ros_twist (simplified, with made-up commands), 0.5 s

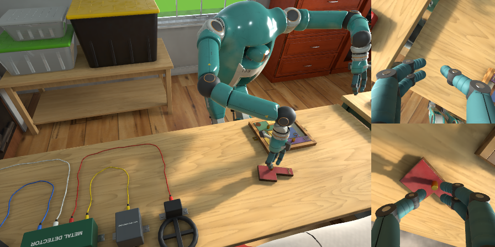R 620 -224 776, 12 1 -99, -34 94 -3, 22, tips 0 -20 145, 12 19 146, -12 19 147. L 518 326 917, 38 7 -92, 29 -96 4, 24, tips 0 21 145, 12 -20 146, -12 -20 146. Base. Camera 1003 -807 1537, -67 32 -67, 42 91 1

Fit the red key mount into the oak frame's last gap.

right_twist: {linear: {x: 0.001, y: -0.003, z: -0.048}, angular: {x: -0.02, y: 0.20, z: 0.00}}
right_gripper: {position: 0.023}
right_thumb: {thumb_x: 0.000, thumb_y: 0.000, thumb_z: 0.000}
right_index: {index_x: 0.000, index_y: 0.000, index_z: 0.000}
right_middle: {middle_x: 0.000, middle_y: 0.000, middle_z: 0.000}
left_twist: {linear: {x: 0.000, y: 0.000, z: 0.000}, angular: {x: 0.00, y: 0.00, z: 0.00}}
left_gripper: {position: 0.024}
left_thumb: {thumb_x: 0.000, thumb_y: 0.000, thumb_z: 0.000}
left_index: {index_x: 0.000, index_y: 0.000, index_z: 0.000}
left_middle: {middle_x: 0.000, middle_y: 0.000, middle_z: 0.000}
cmd_vel: {linear: {x: 0.000, y: 0.000}, angular: {z: 0.000}}
